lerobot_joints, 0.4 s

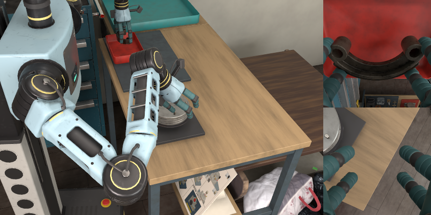R joints 61 44 -57 135 -125 96 -61, 434 -87 201, 50 20 -85, 67 -70 24, 50, tips 19 -33 131, 19 33 131, -19 33 131, -19 -33 131. L joints 68 121 -86 115 -86 71 -83, 246 549 93, 0 0 -100, 24 -97 0, 93, tips 20 53 131, 19 -56 131, -19 -44 132, -19 41 133. Torso joints 675. Base. Camera 297 -893 887, 7 76 -65, 100 -7 2
{"right_j1.pos": 61.0, "right_j2.pos": 43.8, "right_j3.pos": -56.9, "right_j4.pos": 135.0, "right_j5.pos": -125.2, "right_j6.pos": 95.6, "right_j7.pos": -60.9, "right_grip.pos": 44, "right_thumb_x.pos": 18.8, "right_thumb_y.pos": -33.0, "right_thumb_z.pos": 130.8, "right_index_x.pos": 18.6, "right_index_y.pos": 32.9, "right_index_z.pos": 130.5, "right_middle_x.pos": -18.6, "right_middle_y.pos": 33.4, "right_middle_z.pos": 130.6, "right_ring_x.pos": -18.6, "right_ring_y.pos": -33.4, "right_ring_z.pos": 130.8, "left_j1.pos": 67.7, "left_j2.pos": 121.3, "left_j3.pos": -86.3, "left_j4.pos": 114.6, "left_j5.pos": -85.8, "left_j6.pos": 71.1, "left_j7.pos": -82.9, "left_grip.pos": 83, "left_thumb_x.pos": 20.5, "left_thumb_y.pos": 53.0, "left_thumb_z.pos": 130.7, "left_index_x.pos": 18.6, "left_index_y.pos": -56.3, "left_index_z.pos": 131.2, "left_middle_x.pos": -18.6, "left_middle_y.pos": -44.4, "left_middle_z.pos": 132.5, "left_ring_x.pos": -18.6, "left_ring_y.pos": 41.5, "left_ring_z.pos": 132.5, "t1.pos": 675.3, "forward.pos": 0.0, "left.pos": 0.0, "turn_left.pos": 0.0}

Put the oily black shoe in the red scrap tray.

{"right_j1.pos": 61.0, "right_j2.pos": 43.8, "right_j3.pos": -56.9, "right_j4.pos": 135.1, "right_j5.pos": -125.2, "right_j6.pos": 95.6, "right_j7.pos": -60.9, "right_grip.pos": 45, "right_thumb_x.pos": 18.8, "right_thumb_y.pos": -32.9, "right_thumb_z.pos": 130.9, "right_index_x.pos": 18.6, "right_index_y.pos": 33.8, "right_index_z.pos": 130.5, "right_middle_x.pos": -18.6, "right_middle_y.pos": 33.1, "right_middle_z.pos": 130.6, "right_ring_x.pos": -18.6, "right_ring_y.pos": -33.6, "right_ring_z.pos": 130.8, "left_j1.pos": 65.4, "left_j2.pos": 117.1, "left_j3.pos": -92.5, "left_j4.pos": 111.8, "left_j5.pos": -88.5, "left_j6.pos": 63.0, "left_j7.pos": -81.9, "left_grip.pos": 70, "left_thumb_x.pos": 17.5, "left_thumb_y.pos": 16.0, "left_thumb_z.pos": 127.7, "left_index_x.pos": 20.6, "left_index_y.pos": -0.3, "left_index_z.pos": 123.2, "left_middle_x.pos": -16.6, "left_middle_y.pos": -0.4, "left_middle_z.pos": 122.5, "left_ring_x.pos": -16.6, "left_ring_y.pos": 1.5, "left_ring_z.pos": 122.6, "t1.pos": 675.3, "forward.pos": 0.0, "left.pos": 0.0, "turn_left.pos": 0.0}
